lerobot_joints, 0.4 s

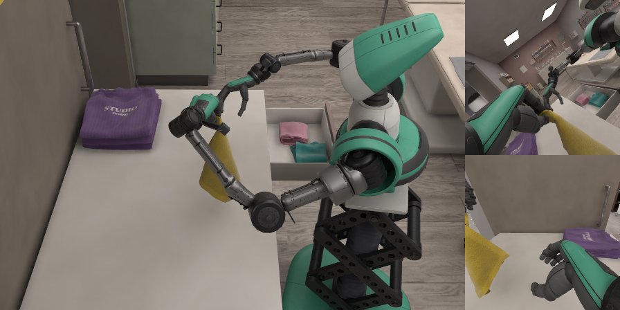R joints 59 66 -51 120 80 -38 51, 505 -96 1042, 0 72 -70, 98 15 15, 50, tips 15 14 124, 21 79 125, 4 79 125, -13 80 121, -28 81 109. L joints 68 31 -17 83 111 -99 -43, 493 129 1181, -4 -51 -86, 6 86 -51, 0, tips 14 -39 125, 22 -51 126, 6 -50 126, -12 -47 121, -27 -49 109. Torso joints 252. Base. Camera 134 1310 2139, 19 -72 -67, -97 -26 1
{"right_j1.pos": 58.9, "right_j2.pos": 66.3, "right_j3.pos": -51.3, "right_j4.pos": 119.6, "right_j5.pos": 80.3, "right_j6.pos": -37.6, "right_j7.pos": 50.9, "right_grip.pos": 52, "right_thumb_x.pos": 15.0, "right_thumb_y.pos": 14.4, "right_thumb_z.pos": 124.3, "right_index_x.pos": 20.9, "right_index_y.pos": 79.2, "right_index_z.pos": 125.2, "right_middle_x.pos": 4.2, "right_middle_y.pos": 79.4, "right_middle_z.pos": 125.2, "right_ring_x.pos": -12.8, "right_ring_y.pos": 80.2, "right_ring_z.pos": 121.5, "right_little_x.pos": -27.9, "right_little_y.pos": 81.5, "right_little_z.pos": 109.2, "left_j1.pos": 68.3, "left_j2.pos": 30.6, "left_j3.pos": -16.9, "left_j4.pos": 83.2, "left_j5.pos": 110.8, "left_j6.pos": -98.5, "left_j7.pos": -43.4, "left_grip.pos": 0, "left_thumb_x.pos": 13.6, "left_thumb_y.pos": -39.2, "left_thumb_z.pos": 124.5, "left_index_x.pos": 21.7, "left_index_y.pos": -50.5, "left_index_z.pos": 125.7, "left_middle_x.pos": 5.8, "left_middle_y.pos": -50.4, "left_middle_z.pos": 125.7, "left_ring_x.pos": -12.4, "left_ring_y.pos": -47.2, "left_ring_z.pos": 121.5, "left_little_x.pos": -27.1, "left_little_y.pos": -48.8, "left_little_z.pos": 109.4, "t1.pos": 252.4, "forward.pos": 0.0, "left.pos": 0.0, "turn_left.pos": 0.0}

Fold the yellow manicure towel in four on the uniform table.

{"right_j1.pos": 61.2, "right_j2.pos": 61.1, "right_j3.pos": -52.8, "right_j4.pos": 113.1, "right_j5.pos": 91.5, "right_j6.pos": -39.8, "right_j7.pos": 40.3, "right_grip.pos": 52, "right_thumb_x.pos": 15.2, "right_thumb_y.pos": 13.6, "right_thumb_z.pos": 124.4, "right_index_x.pos": 20.5, "right_index_y.pos": 79.5, "right_index_z.pos": 125.7, "right_middle_x.pos": 4.3, "right_middle_y.pos": 79.3, "right_middle_z.pos": 125.1, "right_ring_x.pos": -12.8, "right_ring_y.pos": 80.3, "right_ring_z.pos": 121.5, "right_little_x.pos": -28.3, "right_little_y.pos": 81.0, "right_little_z.pos": 109.5, "left_j1.pos": 69.5, "left_j2.pos": 29.0, "left_j3.pos": -17.6, "left_j4.pos": 80.6, "left_j5.pos": 112.9, "left_j6.pos": -102.1, "left_j7.pos": -46.0, "left_grip.pos": 0, "left_thumb_x.pos": 20.5, "left_thumb_y.pos": -81.8, "left_thumb_z.pos": 99.9, "left_index_x.pos": 18.0, "left_index_y.pos": -24.7, "left_index_z.pos": 112.8, "left_middle_x.pos": 4.9, "left_middle_y.pos": -37.5, "left_middle_z.pos": 118.6, "left_ring_x.pos": -12.4, "left_ring_y.pos": -47.6, "left_ring_z.pos": 121.5, "left_little_x.pos": -27.1, "left_little_y.pos": -49.6, "left_little_z.pos": 109.4, "t1.pos": 252.7, "forward.pos": 0.1, "left.pos": 0.0, "turn_left.pos": 0.0}
